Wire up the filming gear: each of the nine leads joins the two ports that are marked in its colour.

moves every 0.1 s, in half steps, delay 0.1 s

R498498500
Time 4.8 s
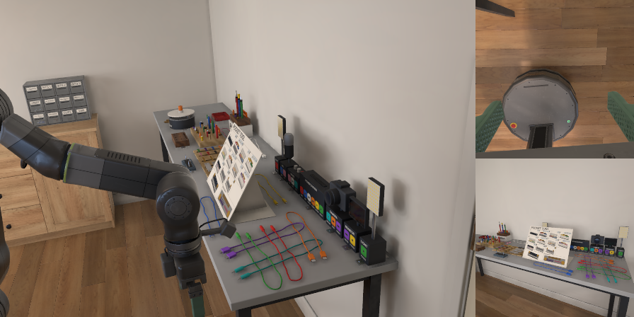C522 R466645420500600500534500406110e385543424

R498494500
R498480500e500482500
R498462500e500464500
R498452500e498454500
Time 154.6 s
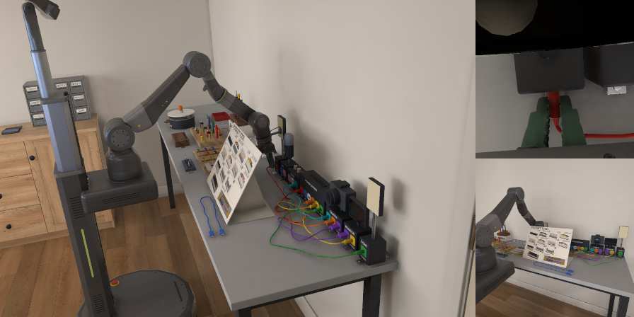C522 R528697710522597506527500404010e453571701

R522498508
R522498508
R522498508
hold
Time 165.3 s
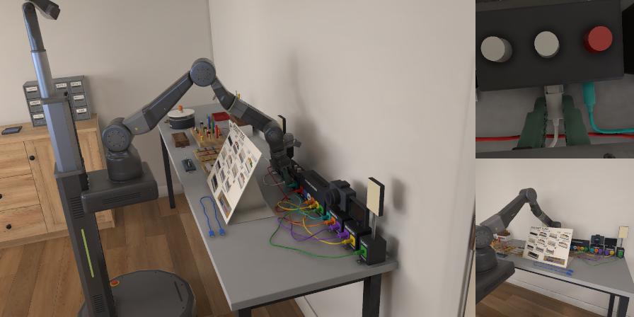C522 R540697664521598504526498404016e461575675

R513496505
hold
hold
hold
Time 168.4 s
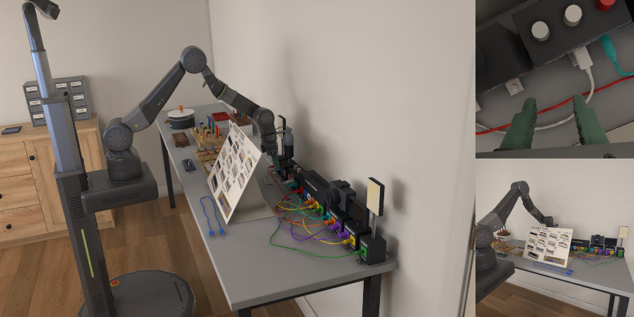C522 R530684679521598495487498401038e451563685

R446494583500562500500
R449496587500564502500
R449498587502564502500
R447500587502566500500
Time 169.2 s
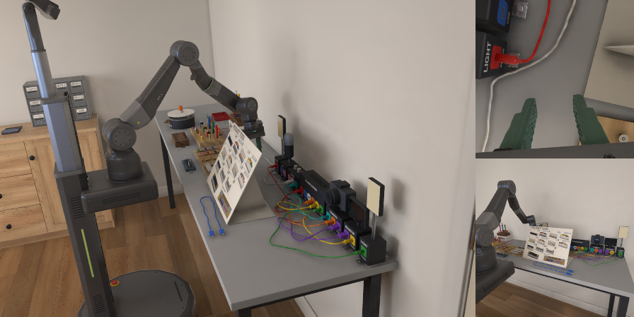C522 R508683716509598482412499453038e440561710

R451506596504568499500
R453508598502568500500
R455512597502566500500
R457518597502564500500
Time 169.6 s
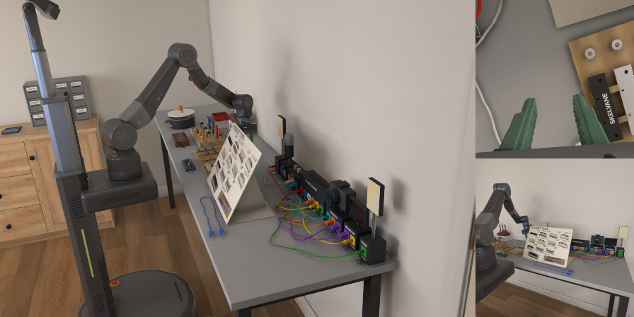C522 R498685738499598481400500502038e436565721

R463524584502558500500
R471528567502550500500
R482530541502536500500
R490526519502524498500
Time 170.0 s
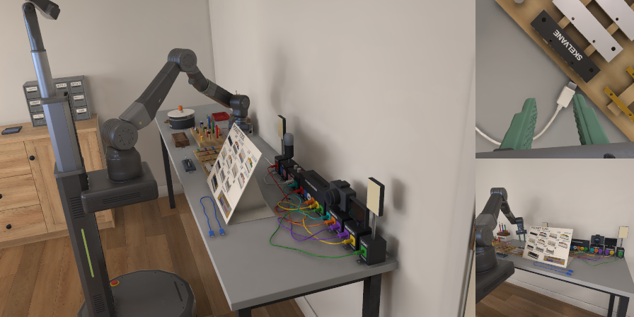C522 R490690756492598483410500544038e434571731

R497514505
R498504498502504500500
hold
hold
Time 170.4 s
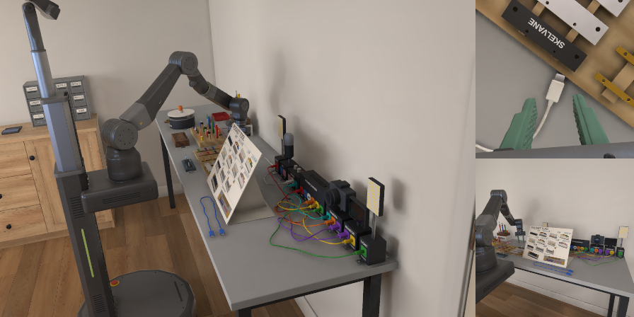C522 R489694759491598485416501554038e435574733

hold
hold
R501498496
hold
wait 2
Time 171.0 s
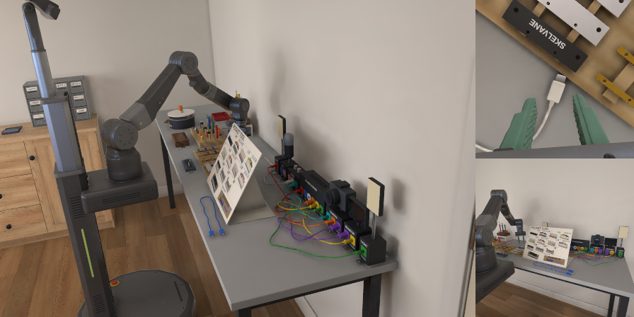C522 R489694759491598485416500554038e435574733

R499518494500502500496
R498536490500506500500
R498542492
R497538497
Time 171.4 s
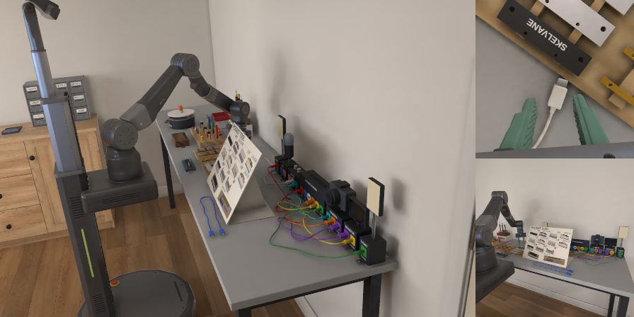C522 R489699758490598485417500556038e436576734

R498530498
R498518498
R500508498
hold
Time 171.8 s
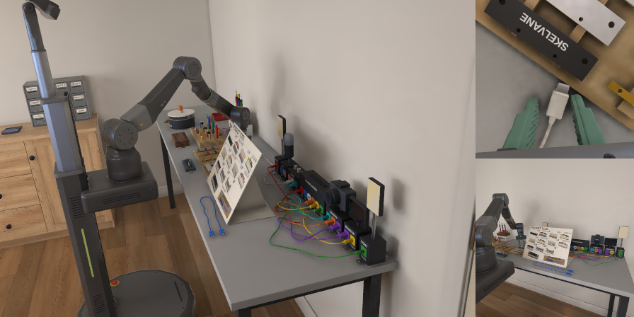C522 R489705758490598485417500556034e438580735

hold
hold
R500498498500500500466
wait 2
R498498498
hold
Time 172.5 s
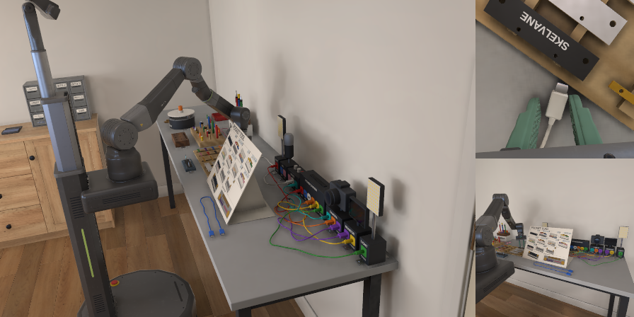C522 R489705758490598485417500556019e438581735

hold
hold
hold
R508476498
R519452494
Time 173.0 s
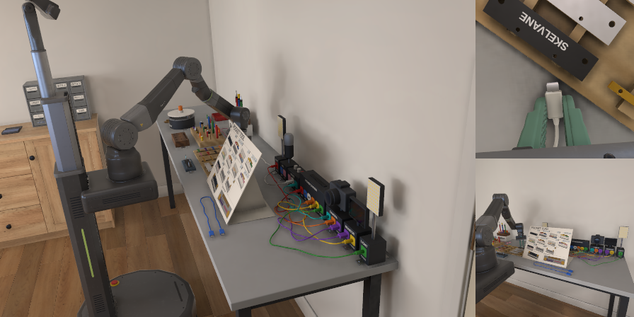C522 R489705758490598485417500556016e438580735

R534434468502500500500
R544432437503500497500
R548444410503500497500
R545464396503500497500
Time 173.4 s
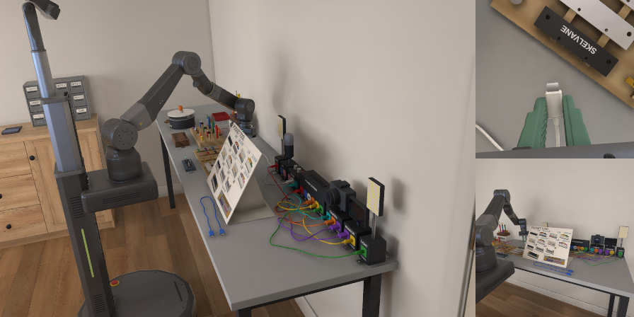C522 R497691749492599487417500556016e439573728

R544478388503500497500
R541482387503498497500
R539486387503484497500
R538490390503470497500
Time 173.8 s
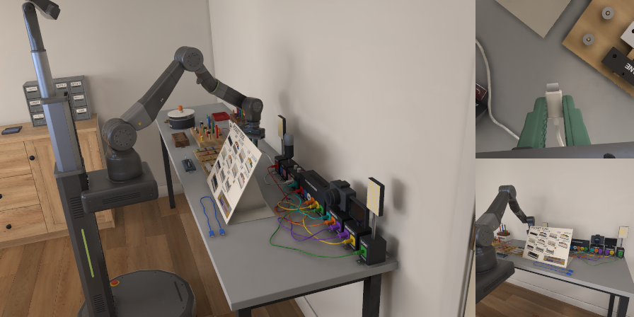C522 R507687725493599490416500554016e443567714

R538492392503458497500
R536494392502450500500
R535494394500444500500
R532496399500442498500
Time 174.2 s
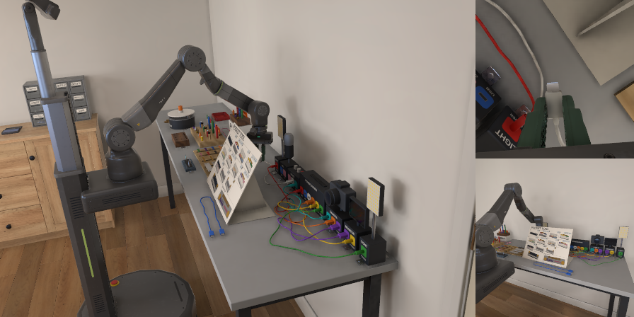C522 R515685702497600491403500524016e448565701

R531498404500440498500
R533498405498438500500
R533498405498436500500
R533500407498434498500
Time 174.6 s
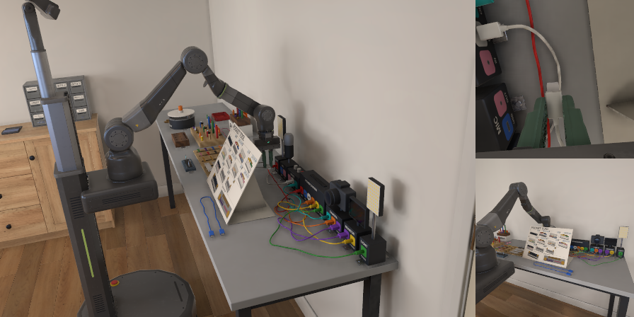C522 R522685681502600490402500479016e451565689

R532502411498434498500
R533502413498434498500
R533502413497434497500
R531502416497432497500
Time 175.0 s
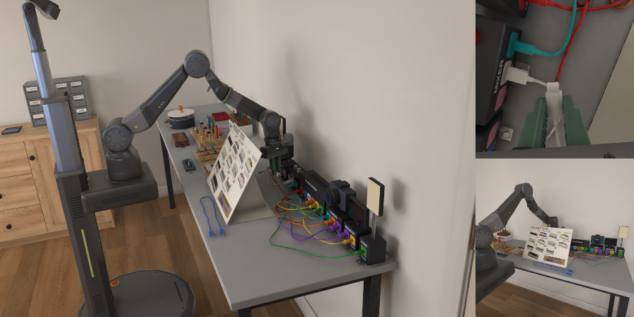C522 R530686661507599492424500435016e455567678

R533502417497432497500
R533504417497434497500
R532506420497436495500
R532506420497436495500
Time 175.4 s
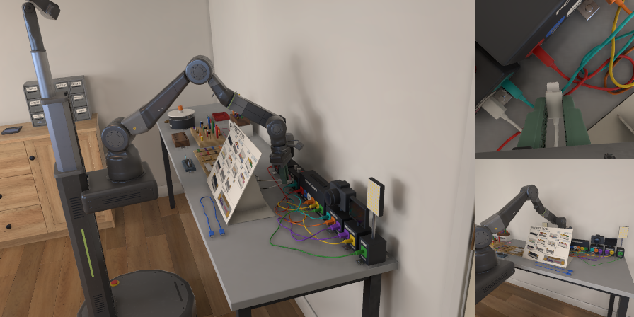C522 R537687643513599495464500407016e458571667

R532506422499434496500
R529512424499436496500
R520518442499444496500
R512524463500454498500
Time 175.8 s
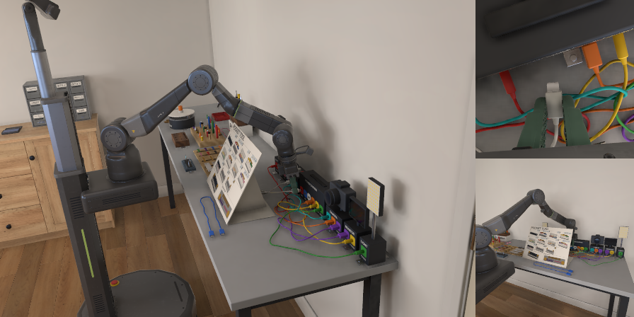C522 R544690626517599502510500401016e462579655

R508530482500472498500
R503530495
R500516502
R497504503
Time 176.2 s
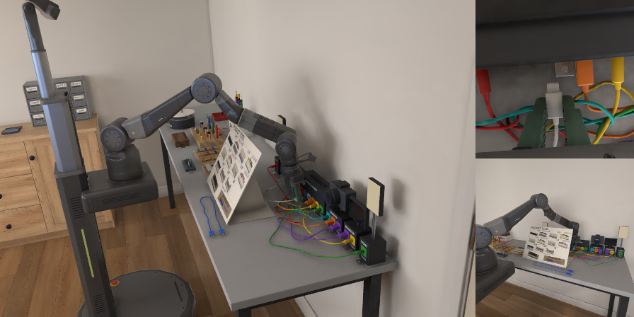C522 R546696623517598505527500404016e465586651

hold
R498498502
R500498502
R508500507502500498500
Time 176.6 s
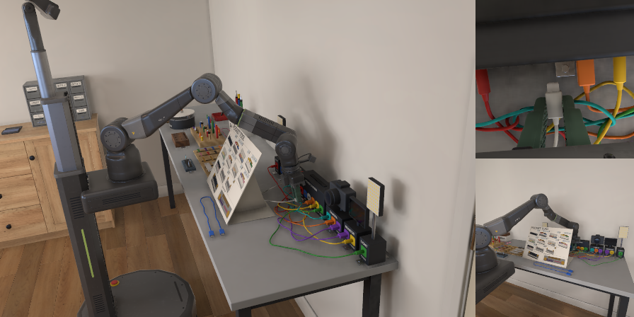C522 R546696623517598505527500404016e465586651

R516500509503500493500
R518498508
R516498507
R514498507
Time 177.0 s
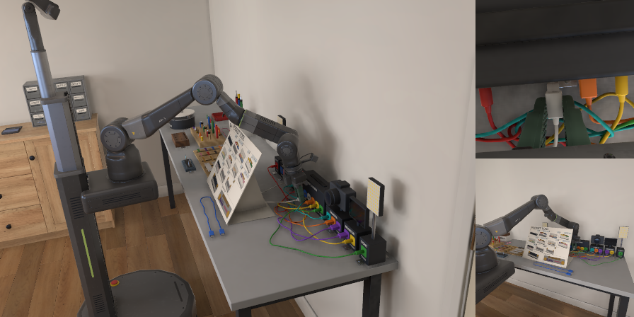C522 R549697624520598506527500404016e466588651

R513498505
R513498503
R513496505
hold
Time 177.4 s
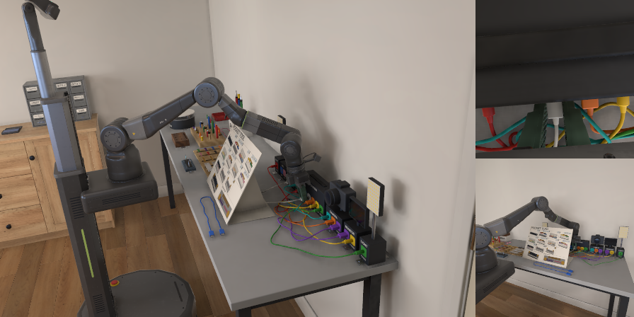C522 R551697625519598506527501404016e467591652

hold
hold
R515496505
R522496506
R528496508
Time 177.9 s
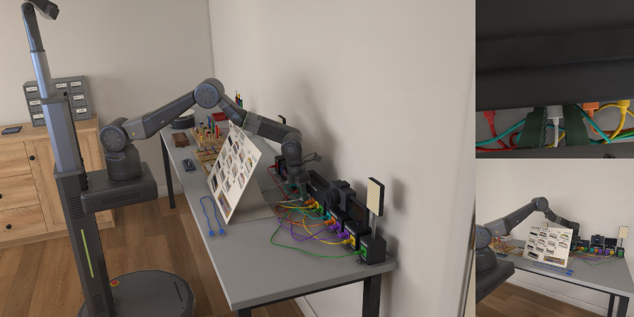C522 R552697625518598506527501404016e467592652

R533498509
hold
hold
R511498502
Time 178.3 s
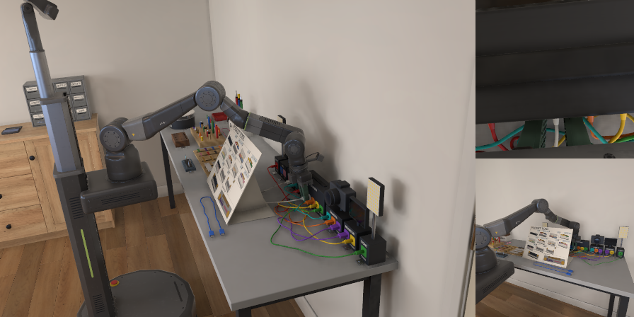C522 R553697625516598506527501404016e468594652

R500496500
R496496499
hold
hold
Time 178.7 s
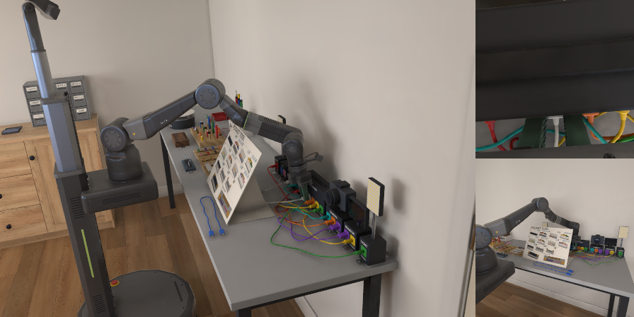C522 R553697625519598506527500404016e468592652

R498496502502500498510
hold
R498496500
hold
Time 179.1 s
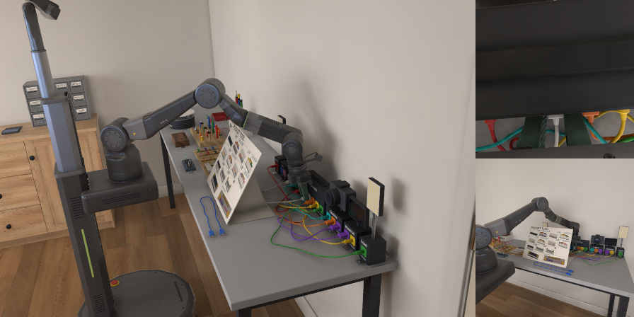C522 R553697625519598506527501404025e467591652

R498494498
R493474497
R489454488
R487450450500508500500
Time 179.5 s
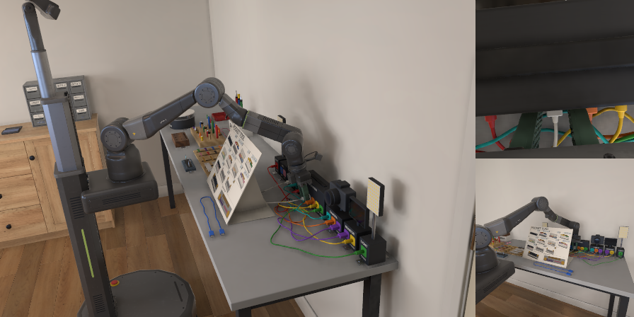C522 R553695625520598506527501404026e467590652

R487462409500520500500
R476472387498530502500
R462480388498538502500
R445484395500544502500
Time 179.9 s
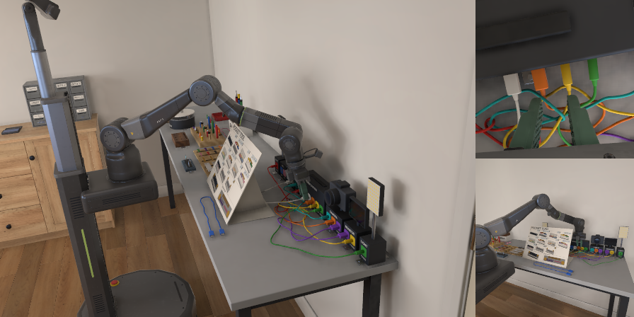C522 R549687608520598503514501401026e463587644

R432486404500548502500
R419488417498550502500
R409490429498552502500
R400492444500552502500
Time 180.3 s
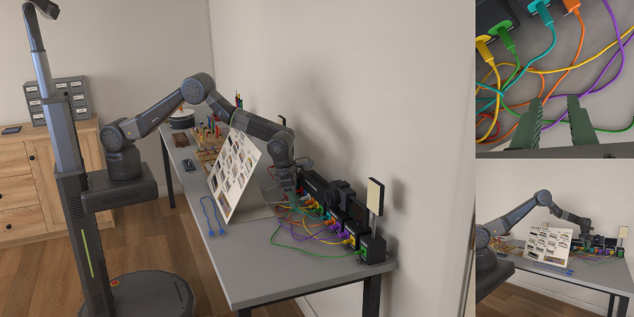C522 R536684587518598497479501402026e457581634

R397496457500554502500
R391496470500552502500
R390498481500552502500
R387498489498552500500
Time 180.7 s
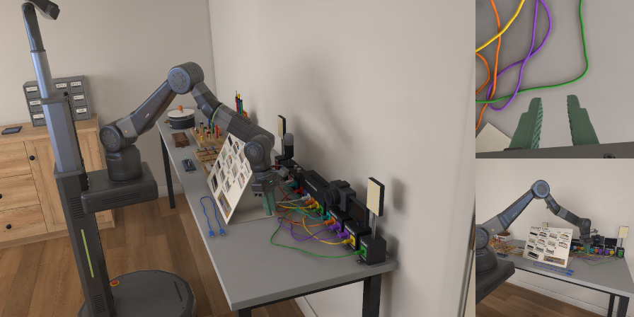C522 R514683577515598491443501418026e448570630

R387502499498550500500
R387504508500548500500
R387508516500548502500
R389510524500546502500
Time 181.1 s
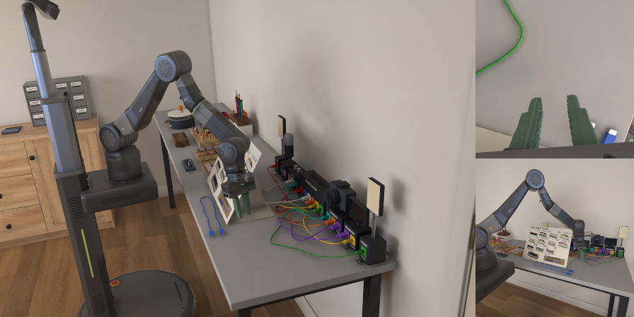C522 R490684576510598485417501445026e438559630

R394516529500544500500
R408524530500538500500
R426530528500530500500
R455532520500520500500
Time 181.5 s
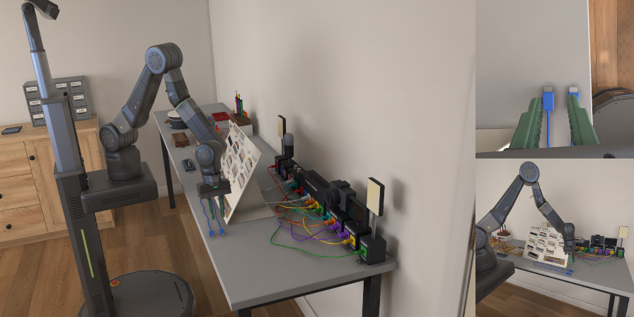C522 R468688582505598483403501474026e432553631

R478528511
R493518504500502502500
hold
R498498502
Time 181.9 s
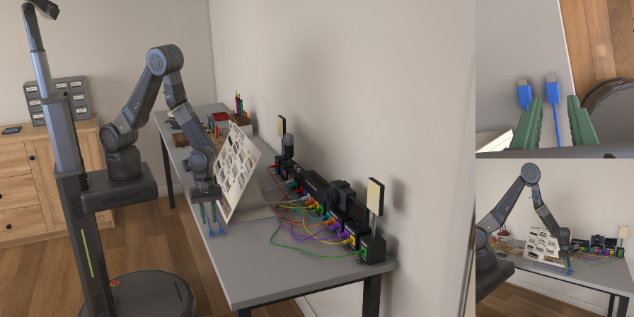C522 R461694584503598483401500483026e433555630

R498498502
hold
hold
R498498502
R499500504
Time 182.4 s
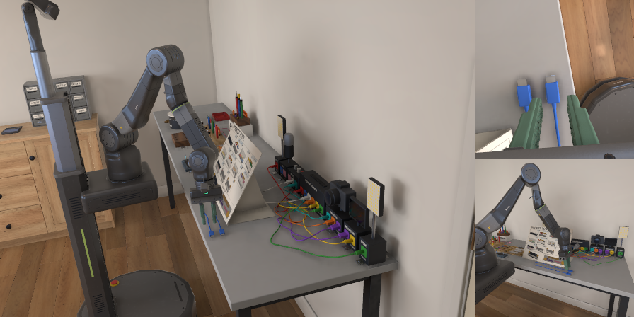C522 R461694584503599483401500483026e433555630

hold
hold
hold
R500516500500498500500
R502534498500494500500
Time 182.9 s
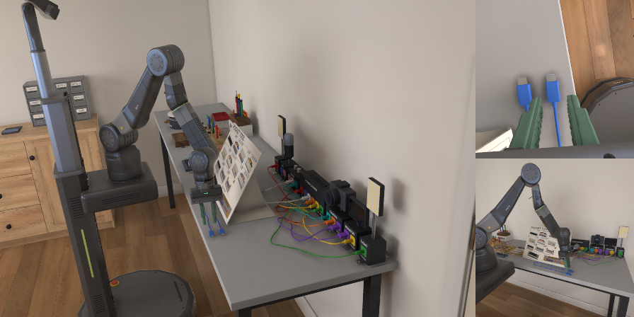C522 R461694585503599483401500483026e433555630

R502542498
R498540500
R498530502
R498518502
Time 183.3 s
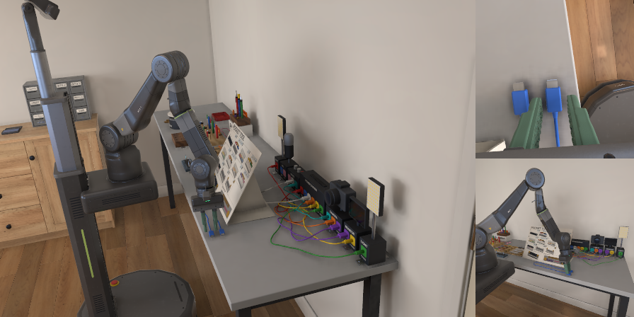C522 R462702584503599483402500480026e438561626

R498508502
hold
hold
hold
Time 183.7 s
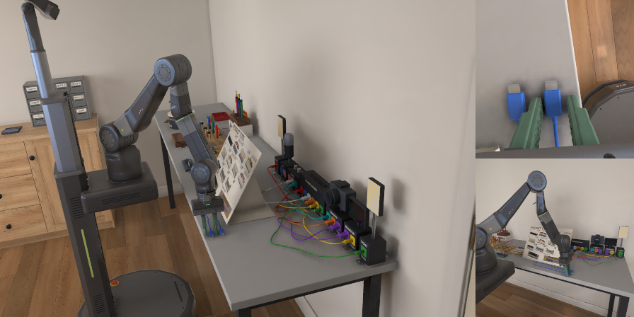C522 R462705584503599483402500481026e439563626

hold
R500498500500500498474
hold
hold
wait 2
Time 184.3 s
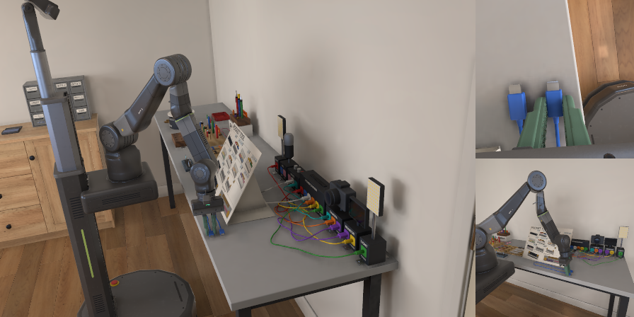C522 R462705584504598483402501481016e439563625

hold
R498474502
R502446500500496500500
R521424493500476500500
R544420486500456502500
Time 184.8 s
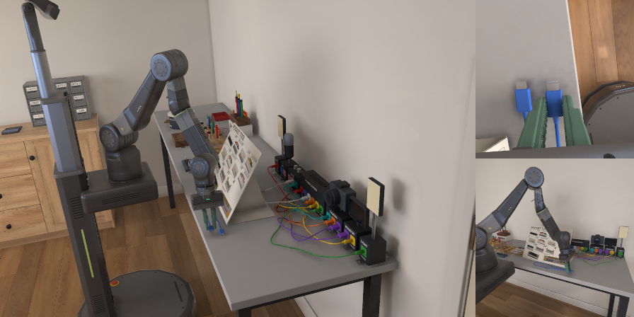C522 R463697584505598483403501477016e436559627

R567432480500444502500
R585452478500438500500
R596468482500434500500
R600478489500432500500
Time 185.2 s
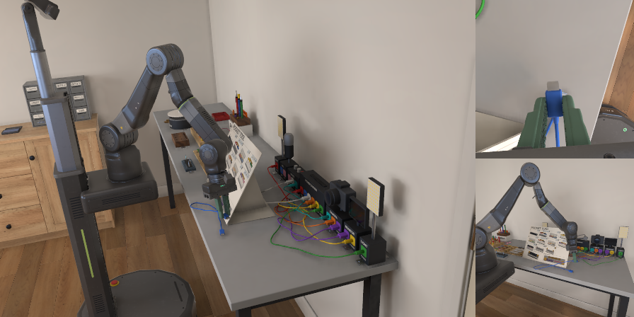C522 R479685579510599487421500439016e433554631

R604484496500432500500
R605490504500432500500
R606494510500434500500
R605498514500438500500
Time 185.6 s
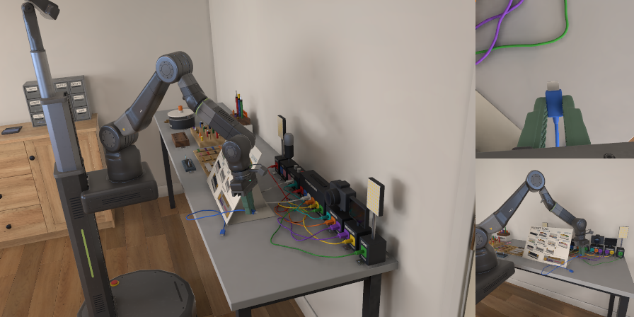C522 R501682579515599493460500408016e440561630

R605500521500440500500
R602502529500442500500
R601502540500446498500
R599504551500454498500
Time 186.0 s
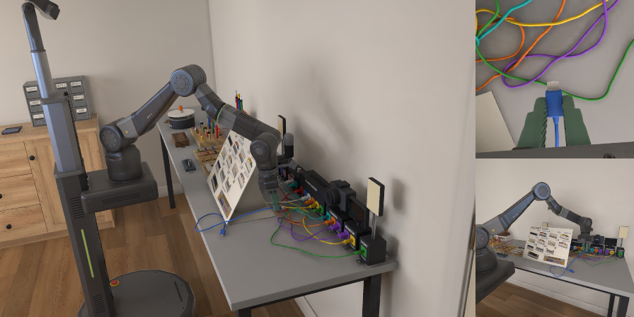C522 R525682584515599500504500400016e451574631

R589508571500466498500
R576510590500478498500
R554510607502488498500
R531512616502496498500
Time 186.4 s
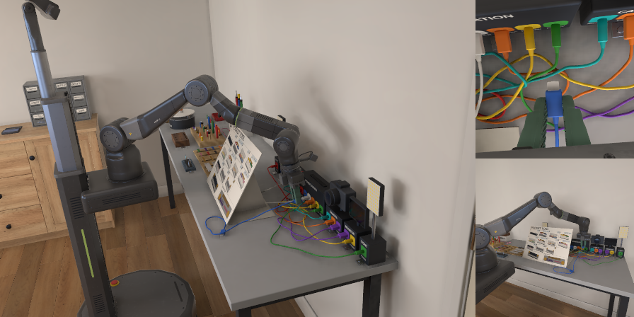C522 R543685600515599504526500404016e461585638

R511516620
R501518618500502498500
R493524600
R491532573
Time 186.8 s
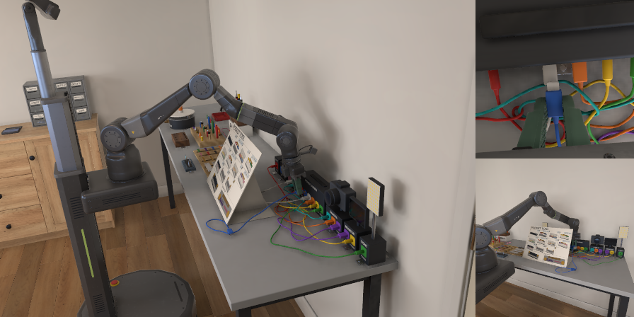C522 R546689625516599504526499404016e463582651

R494536538
R497532513
R496520501
hold
